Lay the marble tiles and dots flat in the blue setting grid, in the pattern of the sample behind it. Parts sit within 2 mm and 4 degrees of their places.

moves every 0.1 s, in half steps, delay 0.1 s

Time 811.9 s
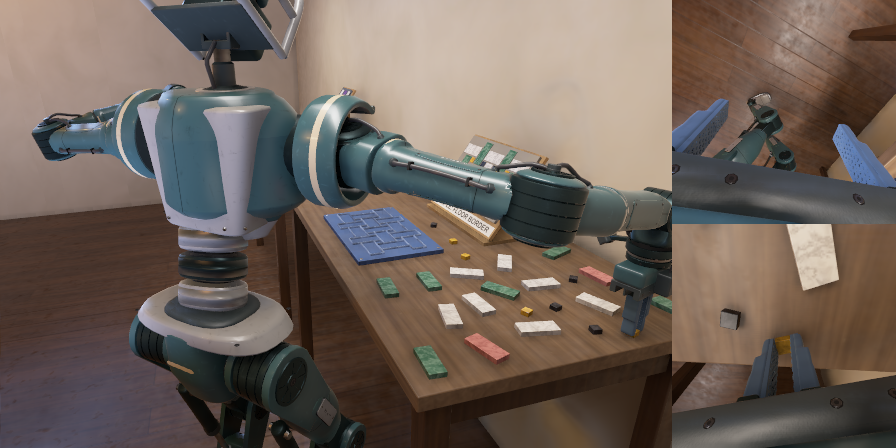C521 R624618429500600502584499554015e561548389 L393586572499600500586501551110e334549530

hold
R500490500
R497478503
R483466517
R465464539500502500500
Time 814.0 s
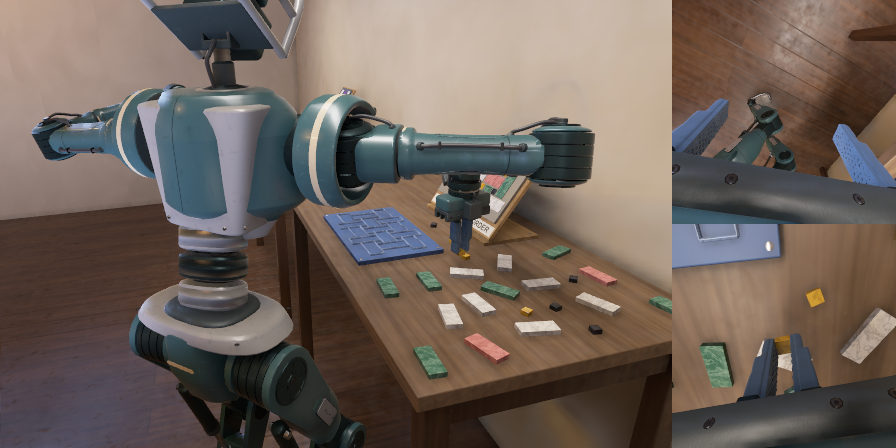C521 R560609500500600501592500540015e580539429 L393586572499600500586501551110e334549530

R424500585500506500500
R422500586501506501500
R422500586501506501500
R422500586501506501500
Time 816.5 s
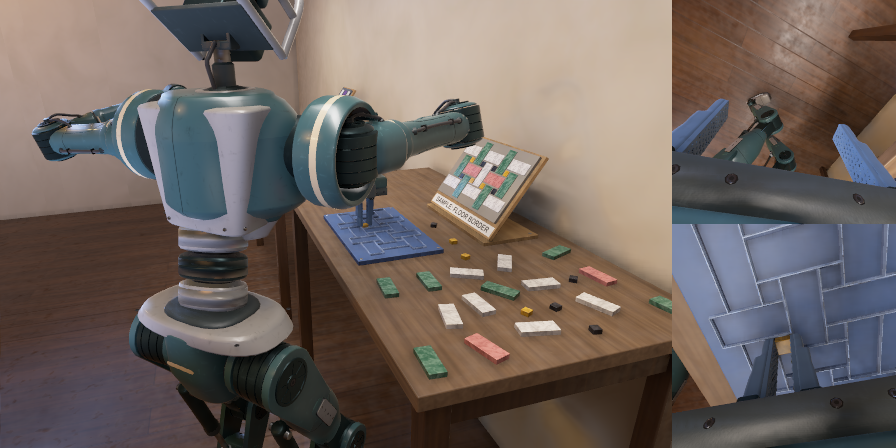C521 R514615551500600501596500527015e560541494 L393586572499600500586501551110e334549530

R500500500500498500508
R500500500500500500500
hold
hold
hold
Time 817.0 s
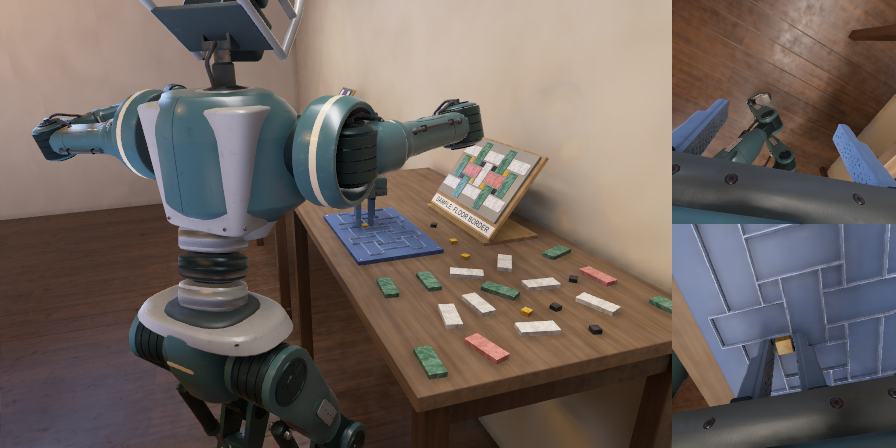C521 R514615551500600501596500528023e560541494 L393586572499600500586501551110e334549530

R500490500
R504480499500500500504
R523476486500494500500
R544480468500488500500
R570486452500484500500
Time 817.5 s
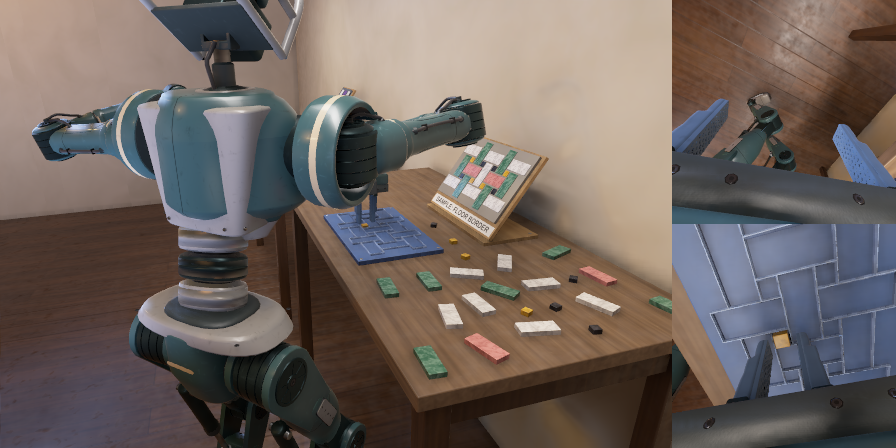C521 R517611549500600501595500530027e564539490 L393586572499600500586501551110e334549530

R587490441500482500500e557482417
R596494435500480500500
R597496434500480500500
R596500432499482499500
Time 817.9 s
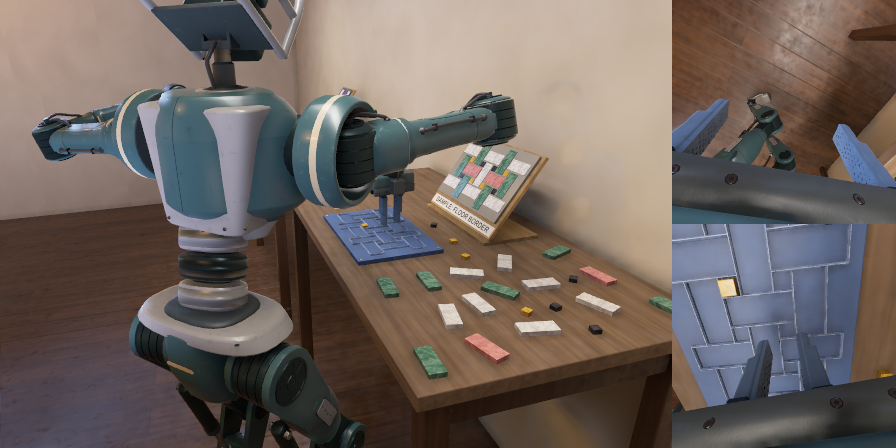C521 R535609537500600502590500543027e575536471 L393586572499600500586501551110e334549530

R596500432499482499500
R594500434497480500500
R596502432499480501500
R596502432500482500500
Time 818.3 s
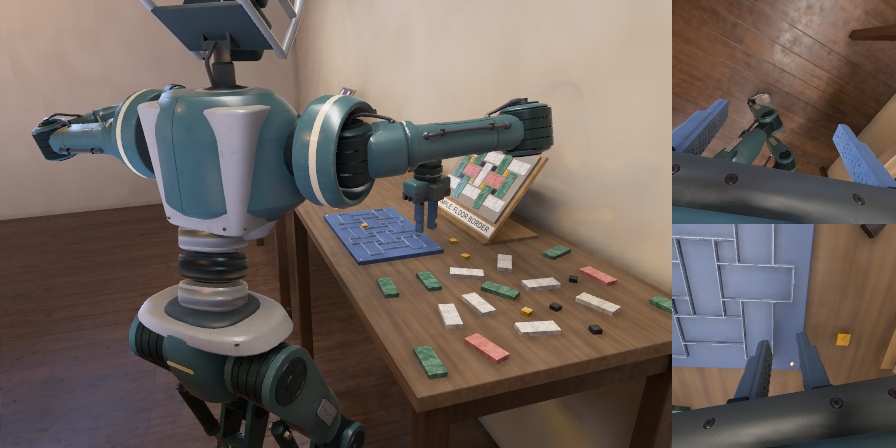C521 R555609523500600501583500555027e581538450 L393586571499600500586501551110e334549530

R596500432499482499500e506500408
R594500434499480499500e500502419
R594500434499480499500e496506426
R596500432499482499500e493510432
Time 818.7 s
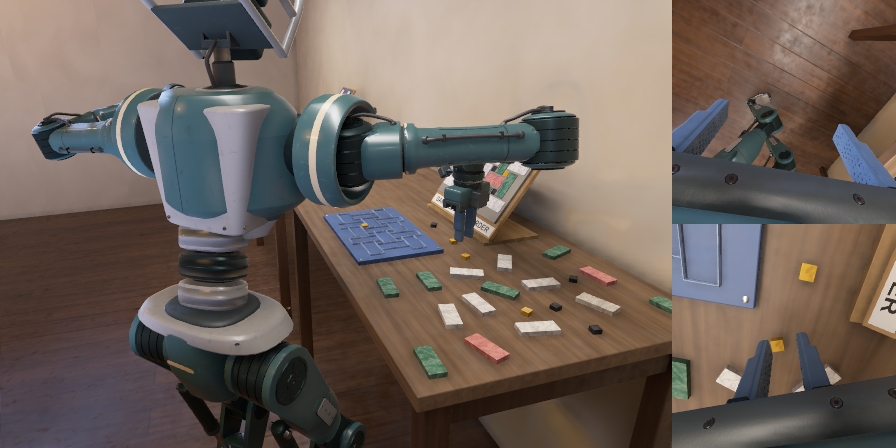C521 R575609509500600502575499566027e581539432 L393586572499600500586501551110e334549530

R594500434500482500500e490506438
R594500434500480500500
R594500434500480500500
R594502434500480500500
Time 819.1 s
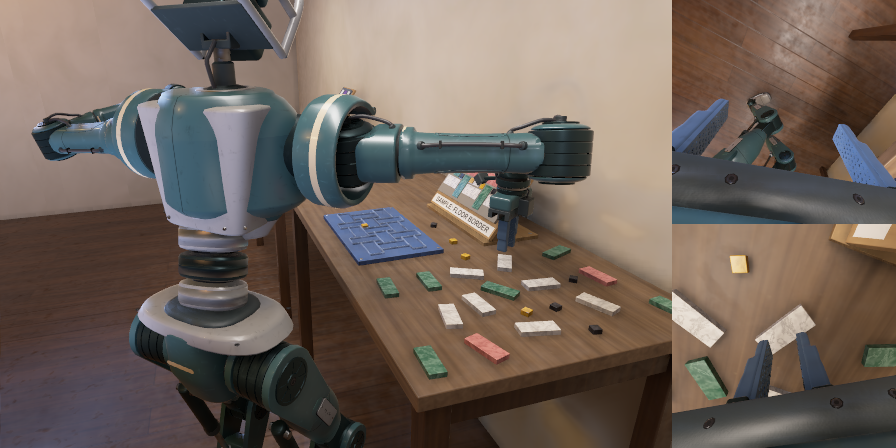C521 R596609495500600502565498576027e579540420 L393586571499600500586501551110e334549530

R593506435500480500500
R586512439499480499500
R574516447499482499500
R552516464500484500500
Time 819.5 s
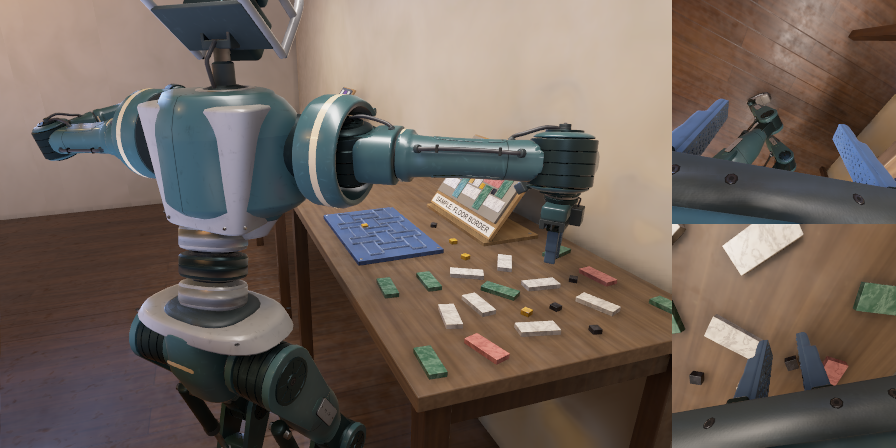C521 R614611481500600502554498584027e577542416 L393586571499600500586501551110e334549530

R531514478500488500500
R513508490
hold
hold
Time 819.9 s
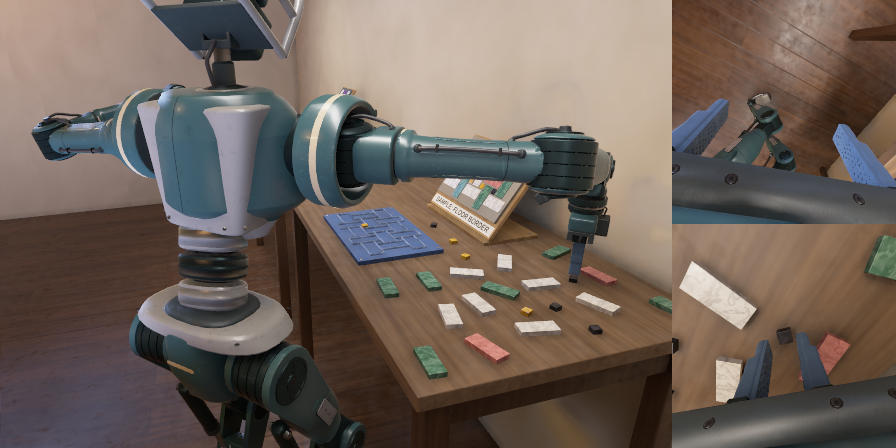C521 R620613477500600502548498588027e577542416 L393586572499600500586501551110e334549530

R500510503
R500518503
R500520503
R500516500
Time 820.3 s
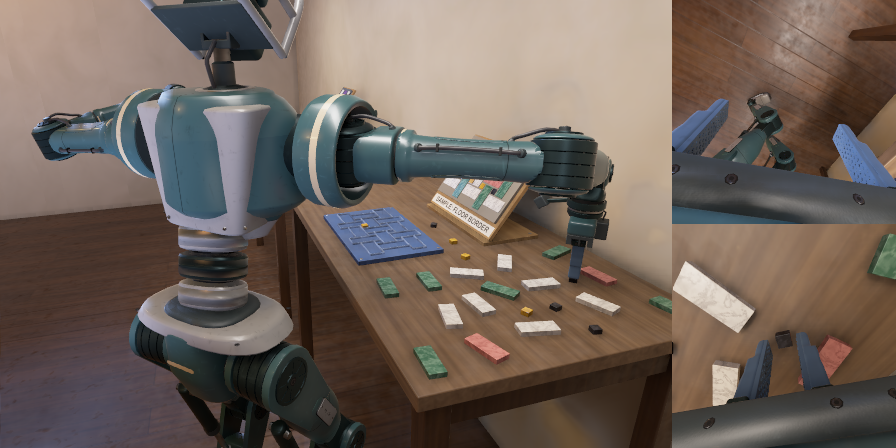C521 R620616478500600502548498587027e578542417 L393586572499600500586501551110e334549530

R500512500
R500508500
hold
R500502500
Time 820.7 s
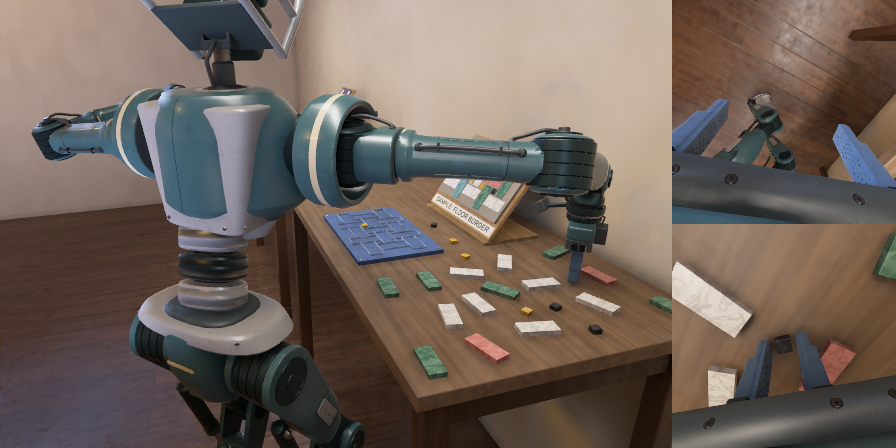C521 R620618478500600502548498587027e578543418 L393586572499600500586501551110e334549530

R500500500500500500473
hold
R500500500
hold
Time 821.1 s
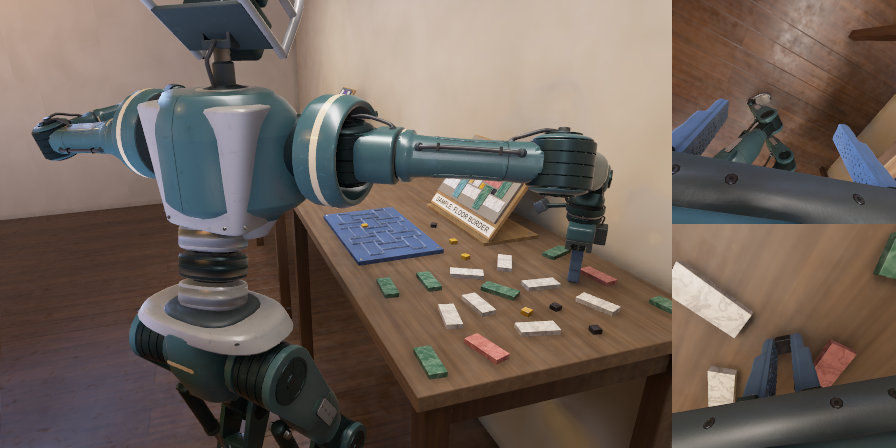C521 R620618478500600502548498587015e578543418 L393586572499600500586501551110e334549530

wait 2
R500490500
R497478503500502500500
R480466514500508500500
R460462530500514500500
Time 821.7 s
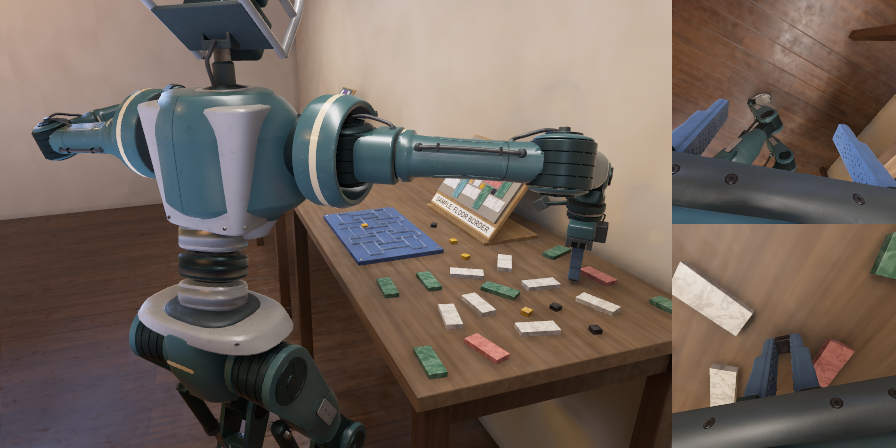C521 R620615478500600502549498587015e578542417 L393586572499600500586501551110e334549530

R437470547499516499500
R418480559500520500500
R413490565500520500500e507490524 Le501500501
R411496564500520500500e508490534
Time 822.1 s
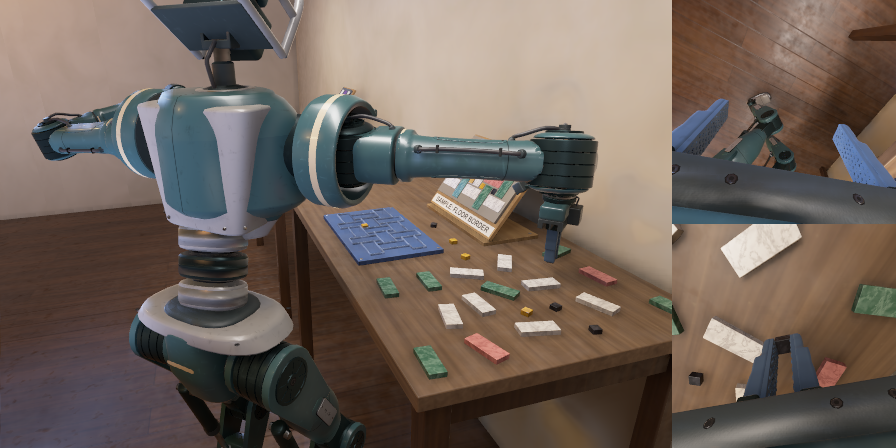C521 R606609488500600502560498580015e578541419 L393586572499600500586501551110e334549530

R413498565500522500500e509488541
R411500564501522501500
R411500566501522501500
R411502564500522500500
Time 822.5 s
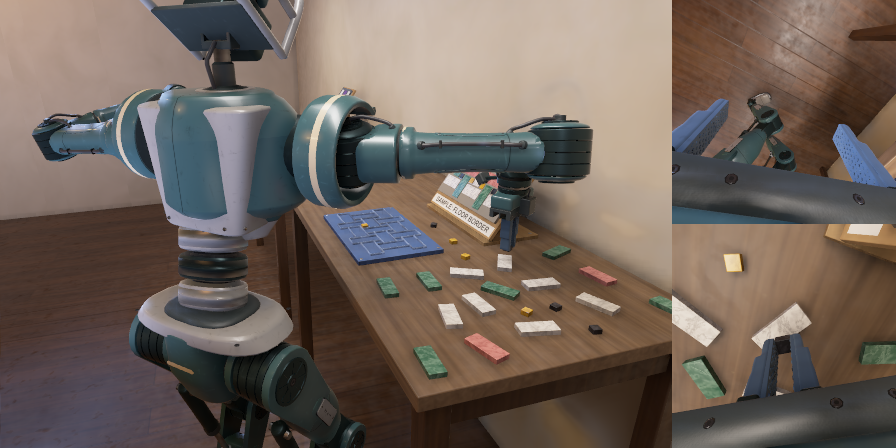C521 R587609502500600502572499570015e580539429 L393586571499600500586501551110e334549530

R411500564500520500500
R411498564501520501500
R411500566501522501500e499488579
R411500566501522501500
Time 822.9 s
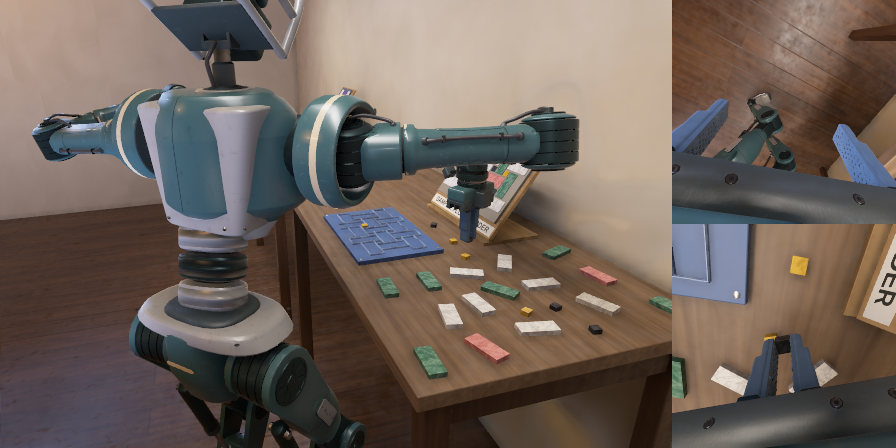C521 R568609515500600501581499558015e581538445 L393586571499600500586501551110e334550530

R413498565500520500500
R410500565500520500500
R411502564500522500500
R413502562501522501500
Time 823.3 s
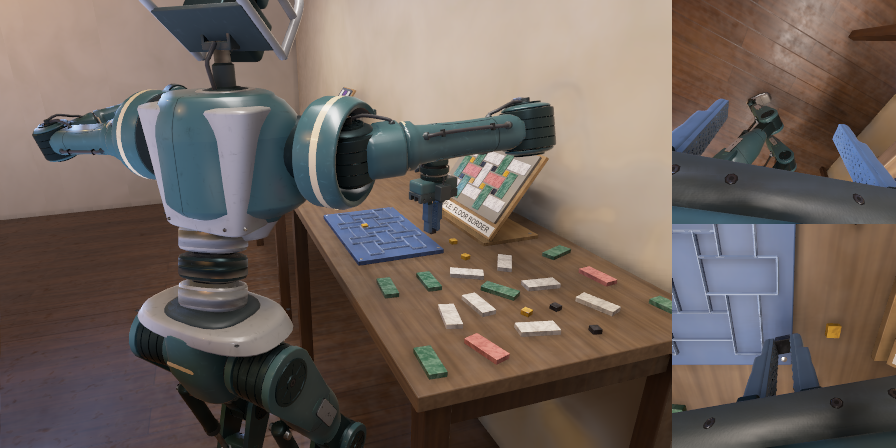C521 R550609529500600500589500545015e578537464 L393586572499600500586501551110e334550530

R420504558501522501500
R430506551501520501500e468496570
R450508535500516500500e475496549
R470506521501512499500
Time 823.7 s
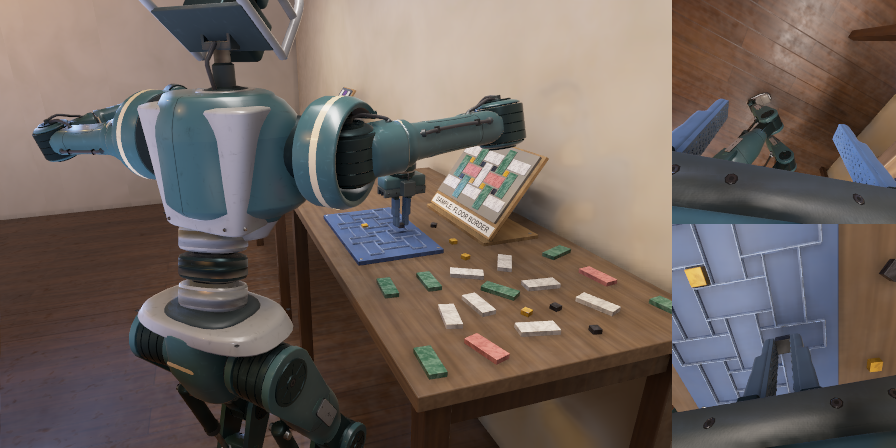C521 R534610540499600501595500531015e572537479 L393586572499600500586501551110e334549530

R489504508
hold
R500500500
hold
R500502500
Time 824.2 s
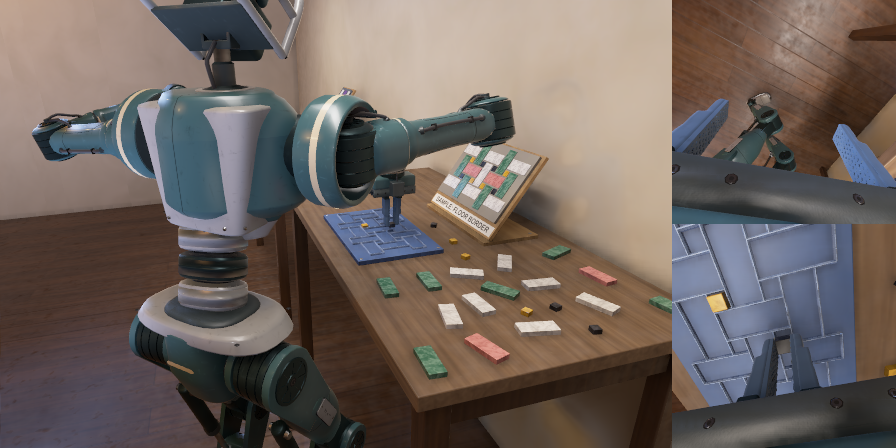C521 R531611542500600501596500528015e571537480 L393586572499600500586501551110e334549530

R500508500
R500516500499500501500
R500516500
R500514500
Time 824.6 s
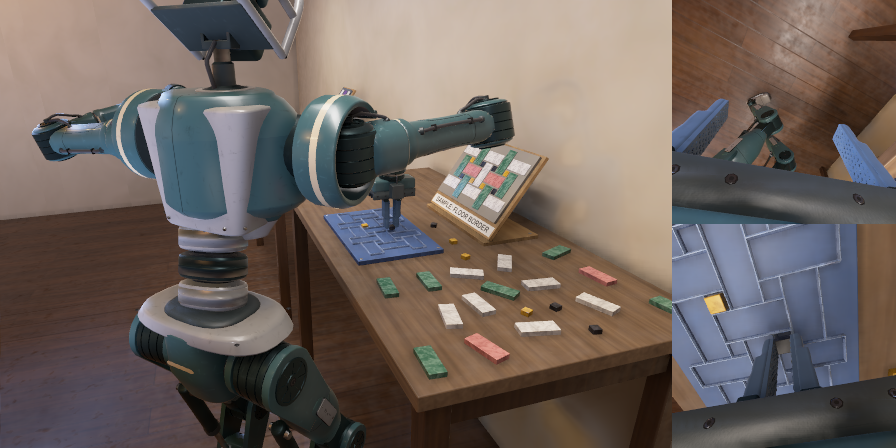C521 R531613542499600500596501528015e570538481 L393586572499600500586501551110e334549530

R500510500
R501508499
hold
R500502500500500500510
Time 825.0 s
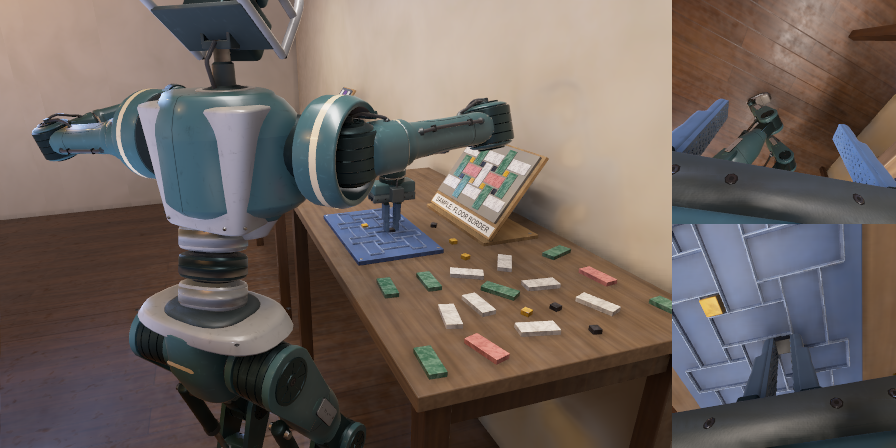C521 R531615542499600501596500528015e571539481 L393586572499600500586501551110e334549530

R500500500500500500508
hold
hold
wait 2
R500488500
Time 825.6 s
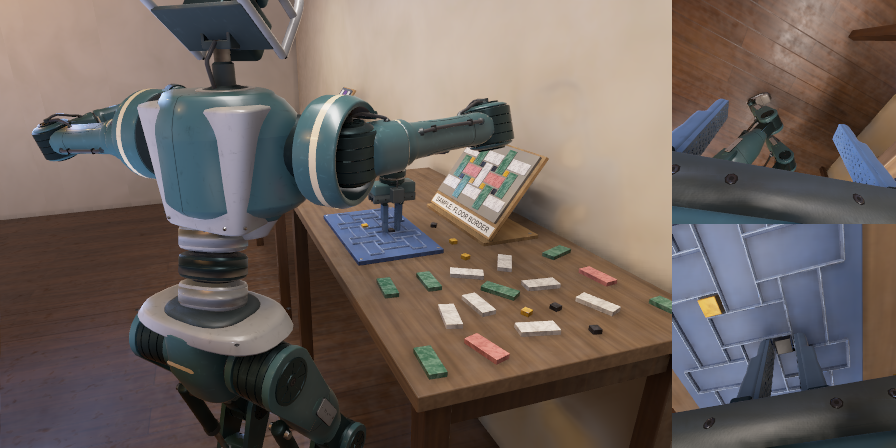C521 R531615542499600501596500528023e570539481 L393586572499600500586501551110e334549530

R503478497500500500504
R519476485500494500500
R539480468500488500500
R560484447500486500500
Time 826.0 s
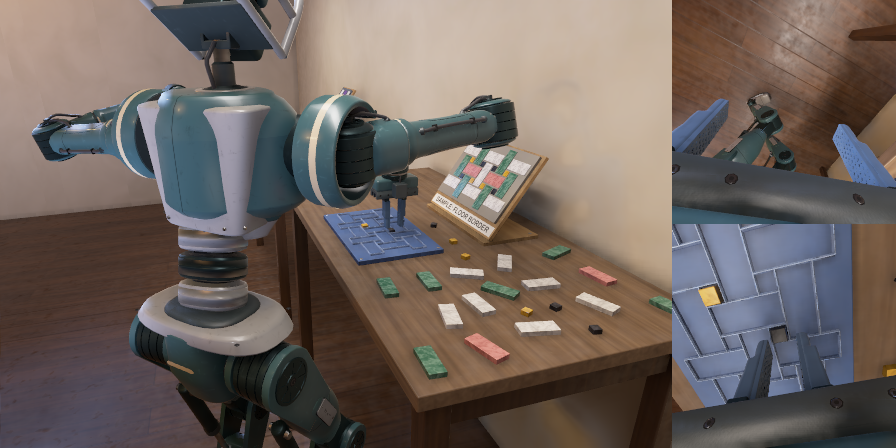C521 R535611539499600501595500532027e573537476 L393586572499600500586501551110e334549530

R576490432500484500500
R585496426500484500500
R585498426500482500500
R582502426500482500500e517498406
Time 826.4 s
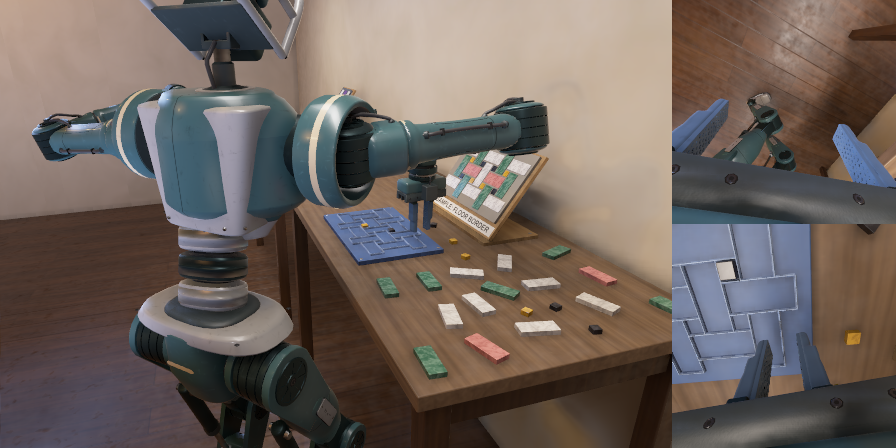C521 R551609524499600501590500543027e580537456 L393586571499600500586501551110e334549530

R582506426499482499500
R576512432500484500500
R566516442500484500500
R549516458499486499500
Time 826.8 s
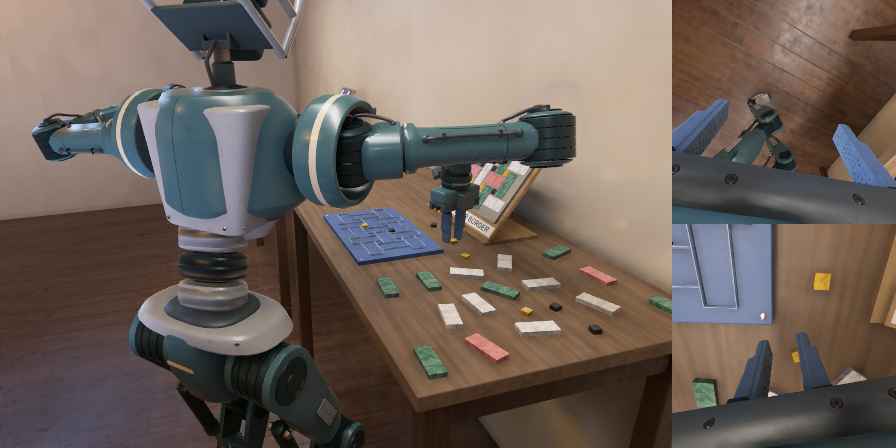C521 R567611510499600502584500554027e581539437 L393586571499600500586501551110e334549530

R527514476499490499500
R511508489
hold
R500500500
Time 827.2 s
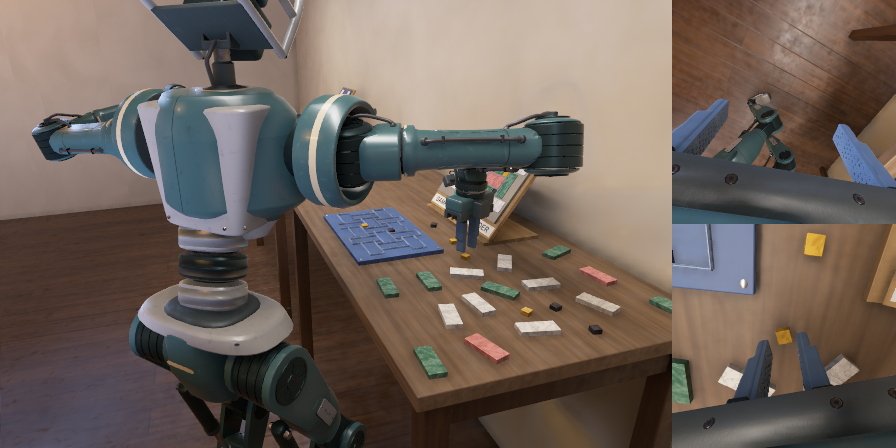C521 R571613506500600502582499557027e581539433 L393586571499600500586501551110e334549530

hold
R499502501
R499510501
R499518501
R500520500
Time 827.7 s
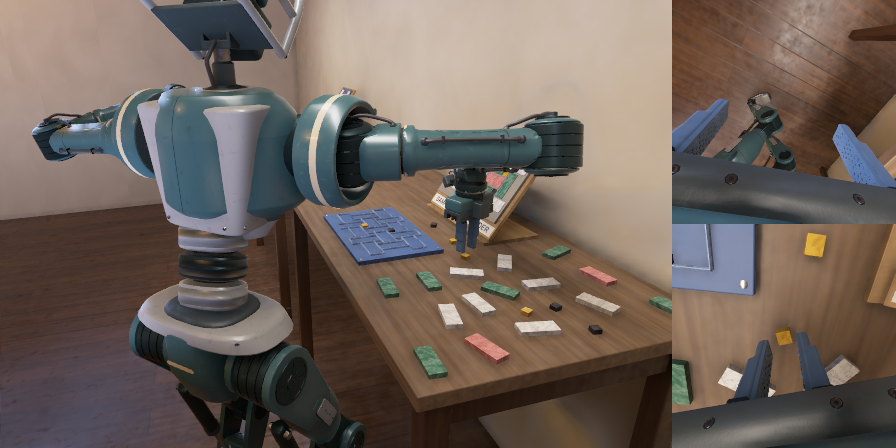C521 R571615507500600501582499557027e581540434 L393586571499600500586501551110e334549530

R500516500
R500512500
R501508501
hold
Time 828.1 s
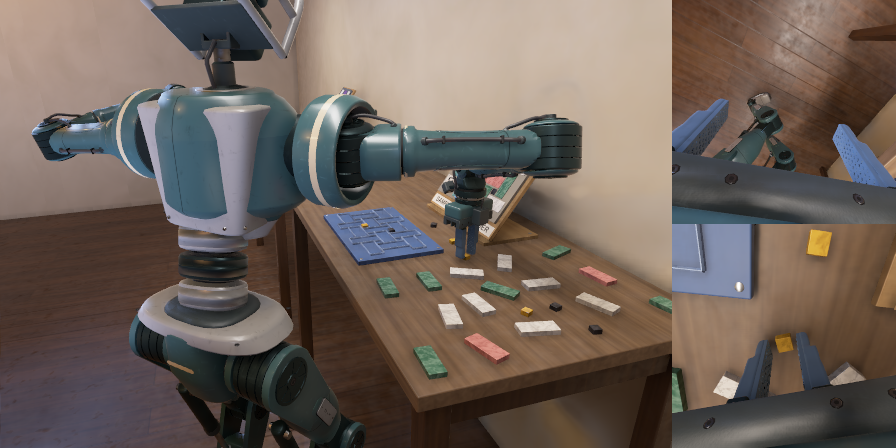C521 R571618507500600501582500557027e581541435 L393586572499600500586501551110e334549530

hold
R499500501500500500473
hold
hold
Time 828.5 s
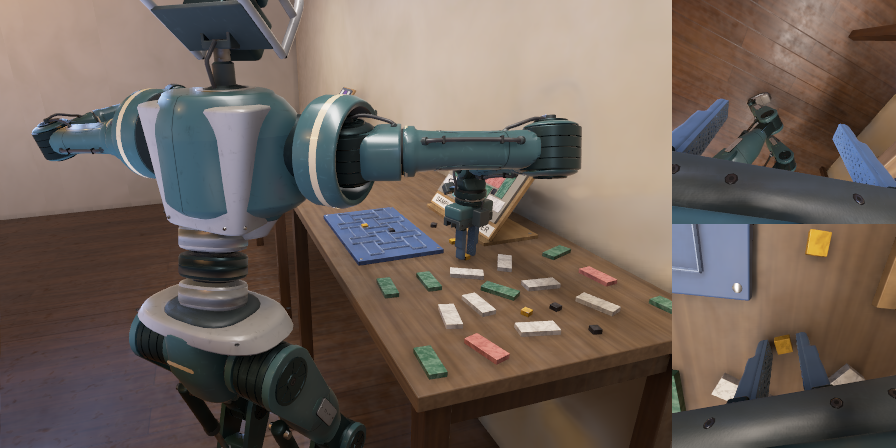C521 R571618507500600501582500557018e581541435 L393586572499600500586501551110e334549530

hold
hold
hold
R500490500
R496476501
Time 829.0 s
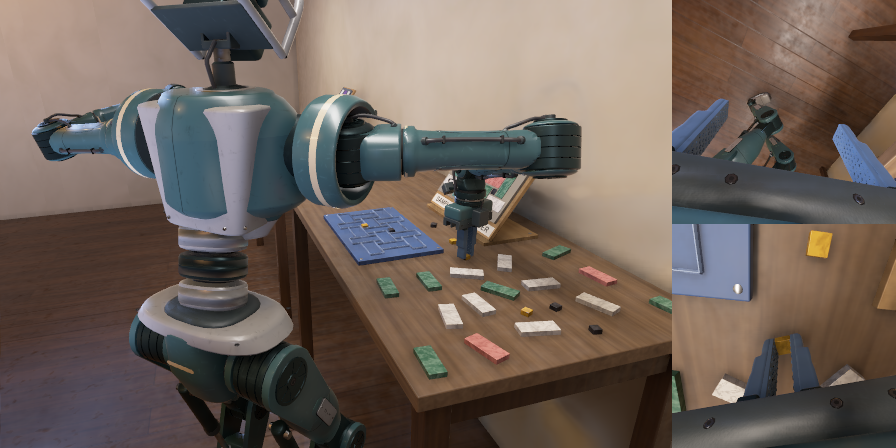C521 R571617507500600501582500557015e581541435 L393586572499600500586501551110e334549530

R479466512500506500500
R456464526500514500500
R431470544500518500500e501482555
R411480555500520500500e497482581
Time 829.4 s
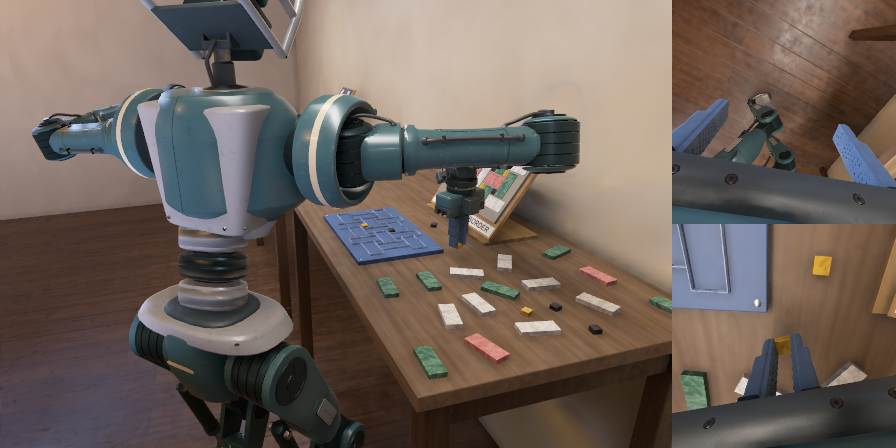C521 R562610512500600501586500550015e581538441 L393586571499600500586501551110e334549530

R403492561500520500500e491488595
R404498559501522501500e486494595
R413504554501522501500
R423506547501520501500
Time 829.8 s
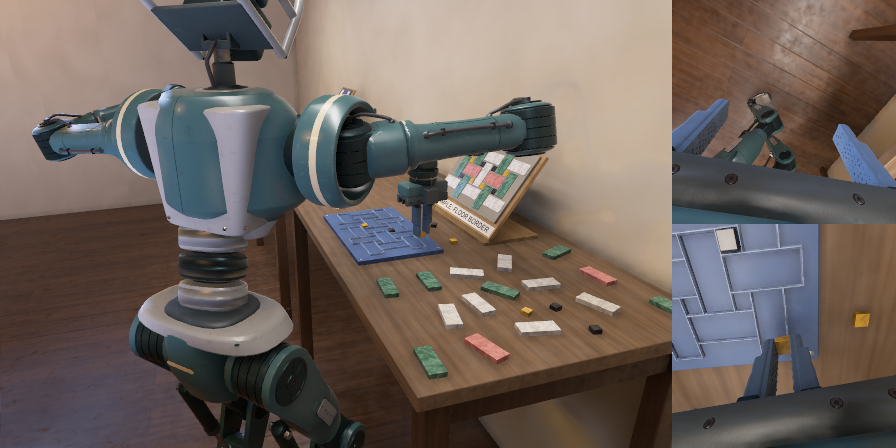C521 R543609524500600501593500536015e579536460 L393586572499600500586501551110e334549530

R446510533500516500500
R469506519500512500500
R487504507
hold
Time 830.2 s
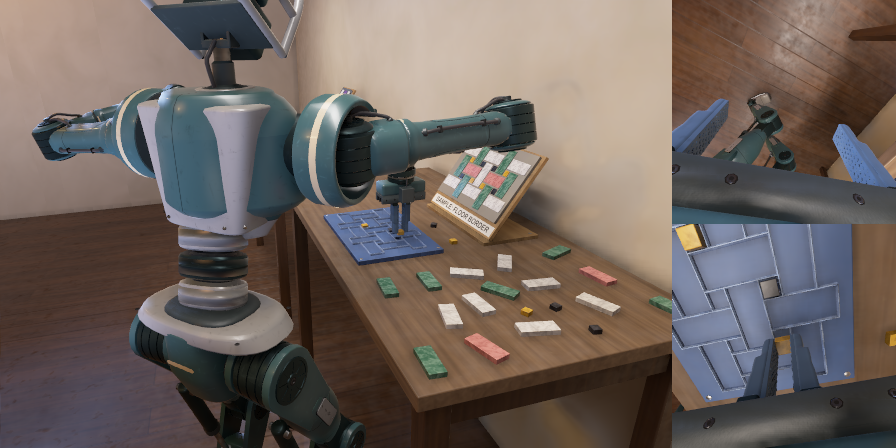C521 R535611529500600501596500528015e576537469 L393586572499600500586501551110e334549530

R500500500
hold
R500502500
R500508500500502500500
R500514500
R500516500
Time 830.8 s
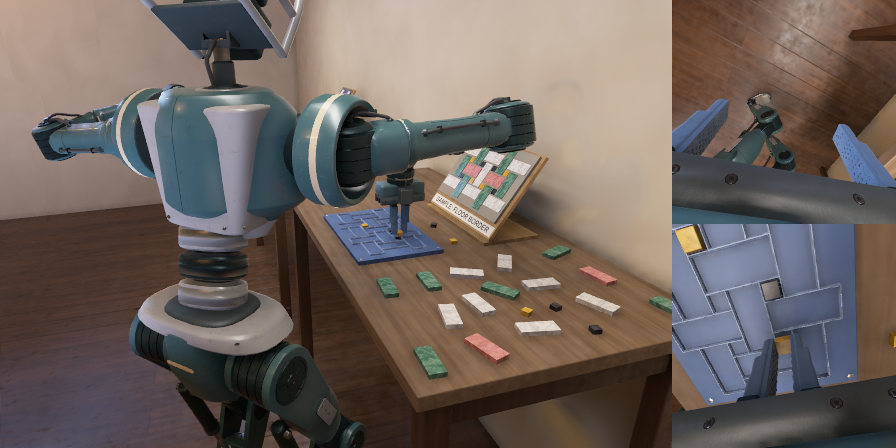C521 R535612529500600501596500527015e576538469 L393586572499600500586501551110e334549530

R500514500
R500510500
R500506500
R500504500
